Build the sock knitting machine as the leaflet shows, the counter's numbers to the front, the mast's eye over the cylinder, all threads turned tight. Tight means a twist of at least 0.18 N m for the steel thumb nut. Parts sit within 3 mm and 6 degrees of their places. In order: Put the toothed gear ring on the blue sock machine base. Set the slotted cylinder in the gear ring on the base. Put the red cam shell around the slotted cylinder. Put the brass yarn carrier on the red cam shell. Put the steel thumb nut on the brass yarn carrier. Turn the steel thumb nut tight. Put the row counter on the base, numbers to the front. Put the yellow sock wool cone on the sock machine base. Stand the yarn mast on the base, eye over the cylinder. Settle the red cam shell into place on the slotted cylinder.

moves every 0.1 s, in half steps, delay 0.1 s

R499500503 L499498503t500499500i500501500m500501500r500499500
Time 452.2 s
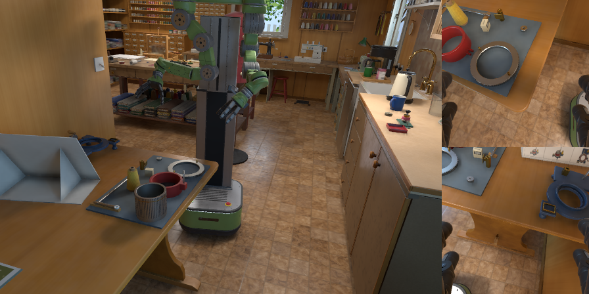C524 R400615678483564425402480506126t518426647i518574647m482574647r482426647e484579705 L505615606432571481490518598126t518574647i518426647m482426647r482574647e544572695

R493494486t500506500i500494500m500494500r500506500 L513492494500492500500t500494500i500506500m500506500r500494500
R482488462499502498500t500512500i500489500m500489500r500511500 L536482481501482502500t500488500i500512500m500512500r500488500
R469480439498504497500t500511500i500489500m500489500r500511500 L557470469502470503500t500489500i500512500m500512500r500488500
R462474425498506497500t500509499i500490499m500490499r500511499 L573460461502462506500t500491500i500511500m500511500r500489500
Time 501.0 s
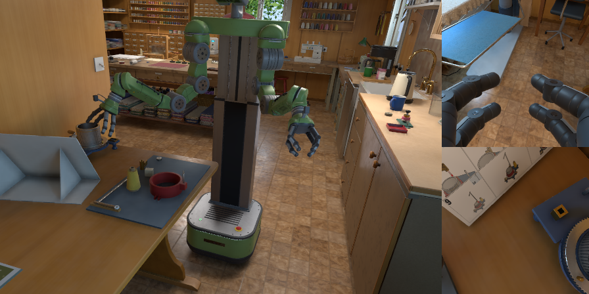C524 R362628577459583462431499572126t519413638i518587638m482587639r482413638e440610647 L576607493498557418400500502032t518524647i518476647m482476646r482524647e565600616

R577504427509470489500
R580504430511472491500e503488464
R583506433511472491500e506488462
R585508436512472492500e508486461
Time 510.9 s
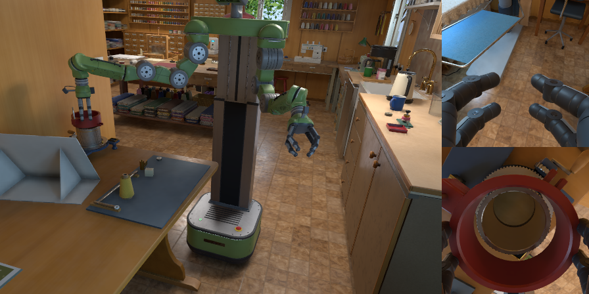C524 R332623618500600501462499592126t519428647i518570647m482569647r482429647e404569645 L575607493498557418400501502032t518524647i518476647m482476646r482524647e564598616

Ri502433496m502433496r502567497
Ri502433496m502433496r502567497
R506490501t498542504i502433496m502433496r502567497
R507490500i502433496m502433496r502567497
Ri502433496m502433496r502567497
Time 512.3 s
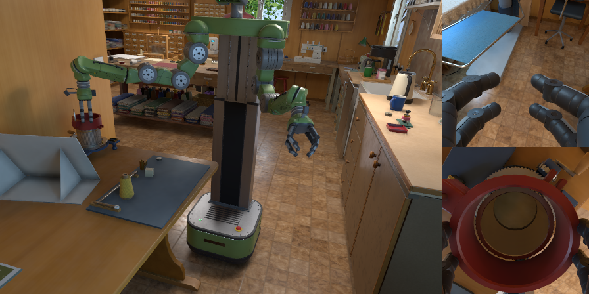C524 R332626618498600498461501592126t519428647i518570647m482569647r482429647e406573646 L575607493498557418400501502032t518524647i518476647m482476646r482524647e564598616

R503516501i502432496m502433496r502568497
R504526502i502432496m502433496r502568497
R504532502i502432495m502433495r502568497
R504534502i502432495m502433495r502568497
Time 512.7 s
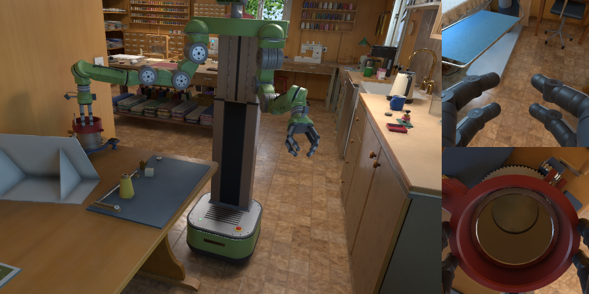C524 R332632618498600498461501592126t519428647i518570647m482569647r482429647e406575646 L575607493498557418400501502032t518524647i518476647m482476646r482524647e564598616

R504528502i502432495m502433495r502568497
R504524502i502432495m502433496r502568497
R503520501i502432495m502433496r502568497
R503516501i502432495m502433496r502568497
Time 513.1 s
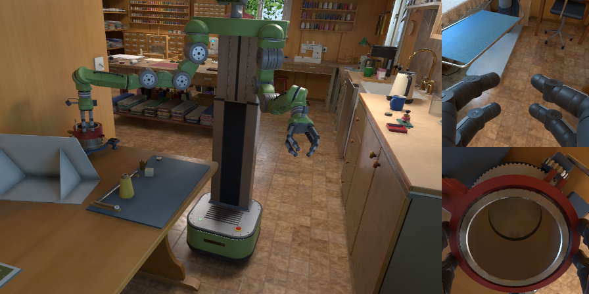C524 R332639618498600499461501592126t519428647i518570647m482569647r482429647e406579646 L575607493498557418400501502032t518524647i518476647m482476646r482524647e564598616

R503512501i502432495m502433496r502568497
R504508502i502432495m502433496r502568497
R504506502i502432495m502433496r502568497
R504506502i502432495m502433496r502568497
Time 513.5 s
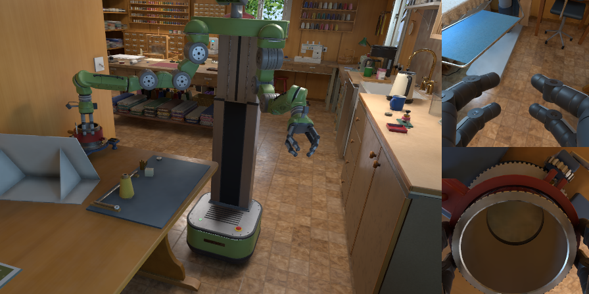C524 R332643618498600498461501592126t519428647i518570647m482569647r482429647e406581646 L575607493498557418400501502032t518524647i518476647m482476646r482524647e564598616

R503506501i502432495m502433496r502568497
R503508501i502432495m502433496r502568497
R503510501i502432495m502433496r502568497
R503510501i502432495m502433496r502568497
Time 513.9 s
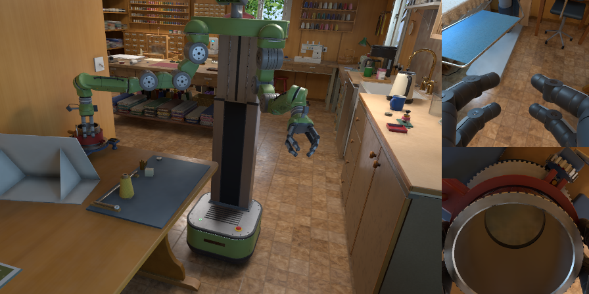C524 R332646618498600499461500592126t519428647i518570647m482569647r482429647e406582646 L575607493498557418400501502032t518524647i518476647m482476646r482524647e564598616

R503504501i502432495m502433496r502568497
Ri502432495m502433496r502568497
Ri502432495m502433496r502568497
R502498503i502432495m502433496r502568497
Ri502432495m502433496r502568497
R502500503t499521504i501465504m501465504r501535505
Rt500501500i500500501m500500501r500500501
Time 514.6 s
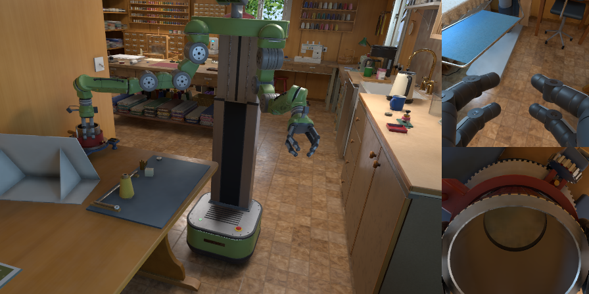C524 R332648618498600499461500592126t519427647i518570647m482569647r482428647e406583646 L575607493498557418400501502032t518524647i518476647m482476646r482524647e564598616

R504500502t500499500i500501500m500501500r500499500
Rt500499500i500502500m500501500r500499500
Rt500499500i500501500m500501500
Rt500499500i500501500m500502500r500499500
Rt500493497i500508496m500509496r500492496
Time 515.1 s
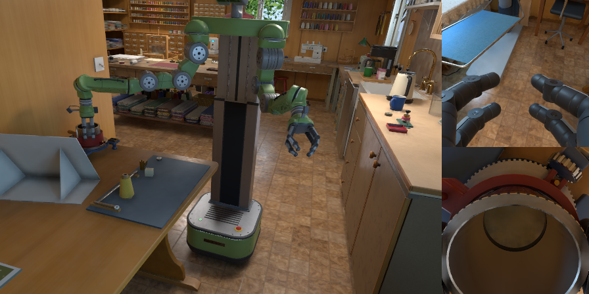C524 R332648618498600498461501592126t519424646i518574646m482573646r482425646e406583646 L575607493498557418400501502032t518524647i518476647m482476646r482524647e564598616

Rt499492495i500508495r500491494
Rt499493495i500507496r500494496
Rt500498498m500503498r500498499
Rt500501500
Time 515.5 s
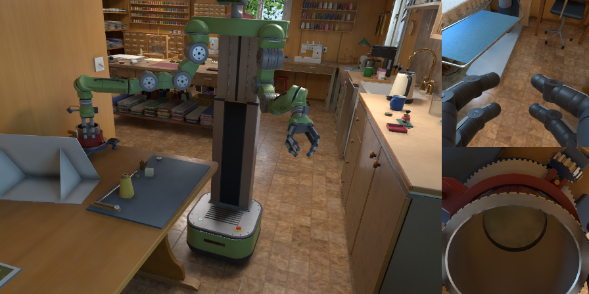C524 R332648618498600498461501592126t518416641i518581642m482581643r482418641e406583646 L575607493498557418400501502032t518524647i518476647m482476646r482524647e564598616

hold
Rt500502501
Rt500501501
R501490502
R501474502
R503456501
R503444501e496480498
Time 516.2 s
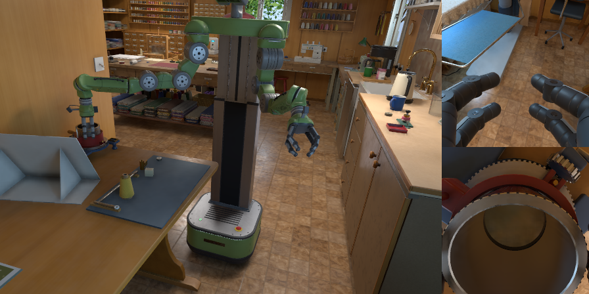C524 R332646618498600498461501592126t518418642i518582642m482582642r482418642e406582646 L575607493498557418400501502032t518524647i518476647m482476646r482524647e564598616

R503440501e495480496
R503446501
R503462501
R504482502
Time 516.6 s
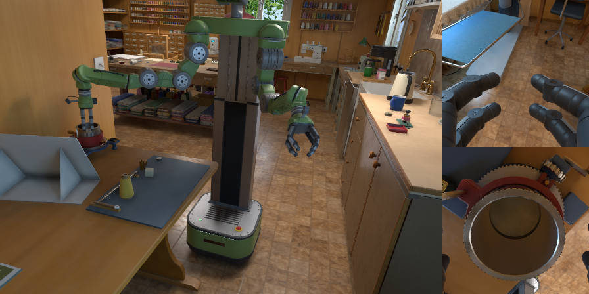C524 R332635618497600498461501592126t518418642i518582642m482582642r482418642e406579646 L575607493498557418400500502032t518524647i518476647m482476646r482524647e564598616

hold
hold
hold
hold
hold
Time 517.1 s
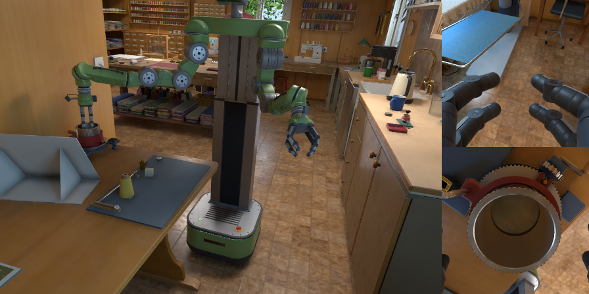C524 R332633618498600498461501592126t518418642i518582642m482582642r482418642e406577646 L575607493498557418400501502032t518524647i518476647m482476646r482524647e564598616

R501498502
hold
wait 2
R499494506496508512500t500506503i500495503m500495503r500507504e499498498 L476500499500504500500e496510493
R494488513492514524500t500511505i500489505m500489505r500513505 L446500495500508500500e491514489
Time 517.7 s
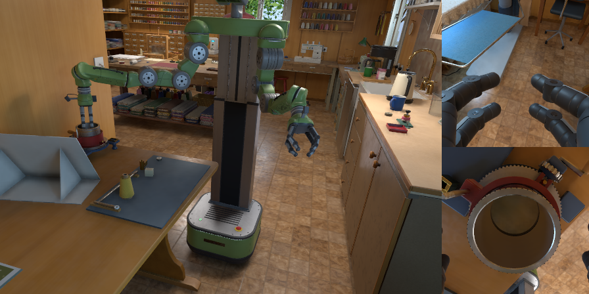C524 R332633618498600498461501592126t518418642i518582642m482582642r482418642e406577646 L575607493498557418400501502032t518524647i518476647m482476646r482524647e564598616

R495484518489518531500t500511504i500488504m500489504r500514504 L421498493500512500500
R495482518489518531500t500508502i500489503m500490503r500511502 L409498493500514500500
R491482516491518533500i500490500m500490500r500510500 L401496496501514502500
R491486516492518532500t500503500i500488500m500488500r500511500 L399500500501514502500
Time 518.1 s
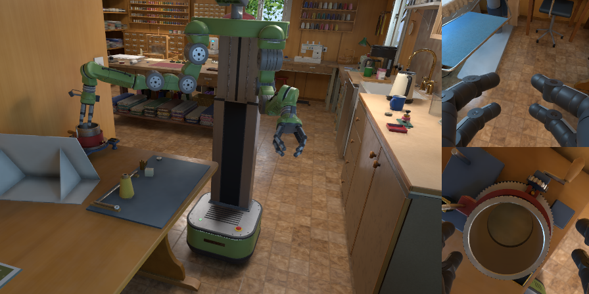C524 R330631620479597493472500596124t518430647i518570647m482571646r482432647e415584650 L560607492493557418400501510032t518523647i518476647m482476646r482524647e562600615

R493486514493518533500t500504500i500489500m500489500r500511500 L398498503499514503500
R494484516495518532500t500509500i500488500m500488500r500511500 L398500506498516501500
R494486516495518532500t500510500i500488500m500488500r500511500 L400498509500516500500
R493484514496518534500t500509500i500488500m500488500r500511500 L402498512500516500500
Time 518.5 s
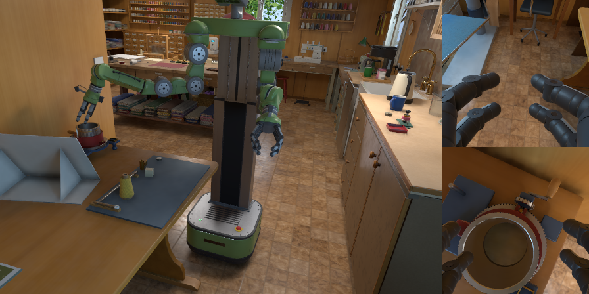C524 R327628623456590493484500599104t518436647i518556647m482557647r482445647e425592654 L539607492484557420402500519032t518524647i518476647m482476646r482524647e558599614

R493486514498518533500t500508500i500488500m500488500r500511500 L405498513501514502500
R493486514501518533500t500508500i500488500m500488500r500511500 L413500514501514502500
R493488514501518533500t500509500i500488500m500488500r500512500 L432500514499512503500
R493488514501518533500t500510500i500488500m500488500r500512500 L452500511498508501500
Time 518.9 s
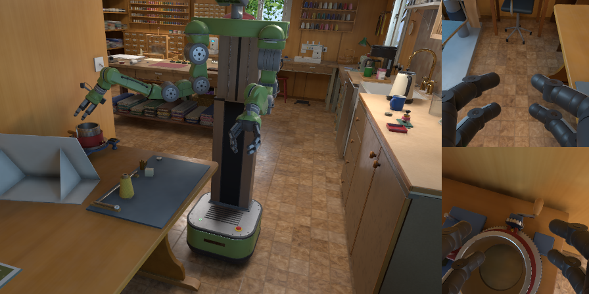C524 R325625626436577498497500600078t518448647i518541647m482542647r482458647e433599655 L519607494477558422404500529032t518524647i518476647m482476646r482524647e553598612

R493486514502518535500t500510500i500494500m500490500r500510500 L476498507
R494486513504518531500t500510500i500495500m500495500r500505500
R498492508503512519500t500511500i500496500m500496500r500503500
R499494503501504509500t500512500
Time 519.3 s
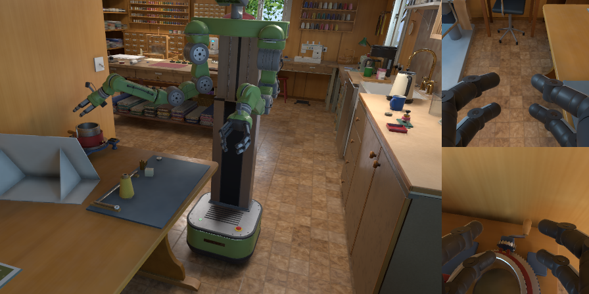C524 R322622629421561508510500600055t518460647i518531647m482530647r482470647e439605656 L512607496474557422405500532032t518523647i518476647m482476646r482524647e552598612

Rt500509498i500485496m500485496r500515496
Rt500502500i500499500m500499500r500501500
Rt500501500
hold
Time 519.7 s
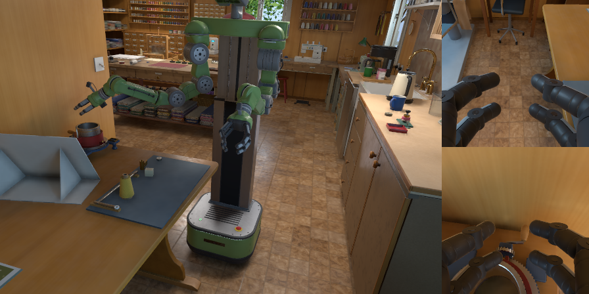C524 R322621629419558510512500599034t518472646i518522645m482521645r482478645e440606656 L512607495474557422405500532032t518523647i518476647m482476646r482524647e552598612

hold
Rr500499500 L506498501
Rm500501500
hold
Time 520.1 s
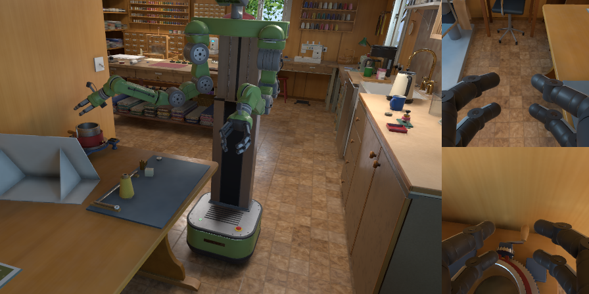C524 R322621629419558510512500599040t518472647i518527647m482527647r482472647e440606656 L512607495474557422405500532032t518523647i518476647m482476646r482524647e552598612

hold
L501500502 B501502500
B502508500
B504518500
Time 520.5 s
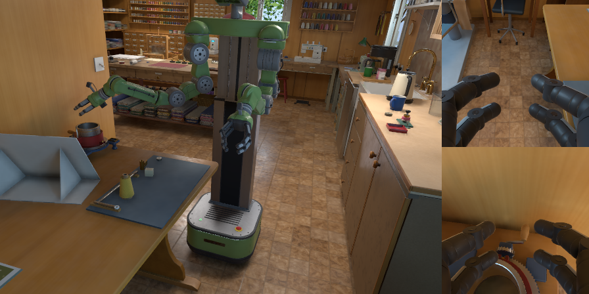C524 R322621629419558509512500599040t518472647i518527647m482528647r482472647e440606656 L512607495474557422405500532032t518523647i518476647m482476646r482524647e552599612

B507528500
B509537500
B511545500
B513552500
